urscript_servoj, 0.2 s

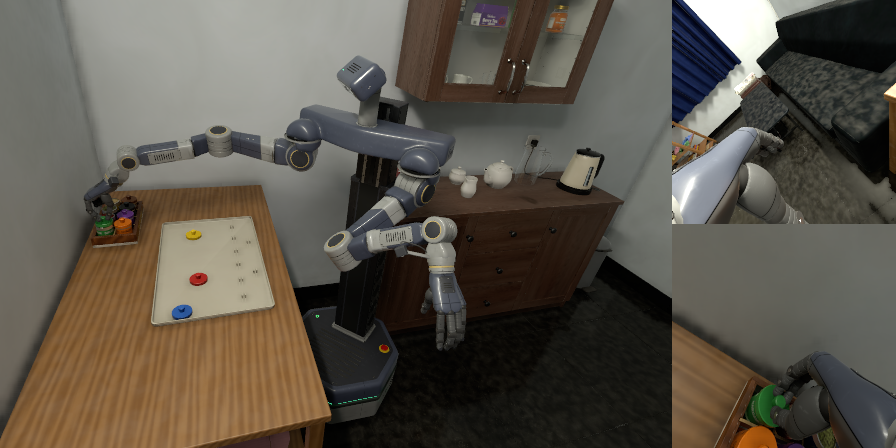R joints 65 90 -102 30 91 -49 15, 536 -719 100, 0 1 -100, 69 -73 -1, 9, tips 16 32 124, 24 56 125, 6 55 126, -10 43 56, -22 41 51. L joints -19 61 65 116 -46 -94 -36, 421 415 146, 0 -1 -100, -77 -64 0, 96, tips 15 12 123, 21 -106 124, 4 -106 125, -13 -107 122, -28 -104 102. Torso joints 517. Base. Camera 1164 498 817, -77 -39 -50, -50 86 9
servoj([1.1298, 1.5755, -1.7730, 0.5206, 1.5962, -0.8477, 0.2597]) # right
rq_move(231) # right
set_thumb([0.016, 0.032, 0.124]) # right
set_index([0.024, 0.056, 0.125]) # right
set_middle([0.006, 0.055, 0.126]) # right
set_ring([-0.010, 0.043, 0.056]) # right
set_little([-0.022, 0.041, 0.051]) # right
servoj([-0.3399, 1.0722, 1.1411, 2.0282, -0.8054, -1.6483, -0.6347]) # left
rq_move(0) # left
set_thumb([0.015, 0.012, 0.123]) # left
set_index([0.021, -0.106, 0.124]) # left
set_middle([0.004, -0.106, 0.125]) # left
set_ring([-0.013, -0.107, 0.122]) # left
set_little([-0.028, -0.104, 0.102]) # left
set_torso([0.517])
set_base([0.000, 0.000, 0.0000])

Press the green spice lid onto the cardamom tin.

servoj([1.1304, 1.5760, -1.7734, 0.5218, 1.5958, -0.8477, 0.2608]) # right
rq_move(255) # right
set_thumb([0.016, 0.048, 0.119]) # right
set_index([0.022, 0.048, 0.122]) # right
set_middle([0.005, 0.045, 0.121]) # right
set_ring([-0.011, 0.042, 0.057]) # right
set_little([-0.021, 0.041, 0.051]) # right
set_base([0.000, 0.000, 0.0001])
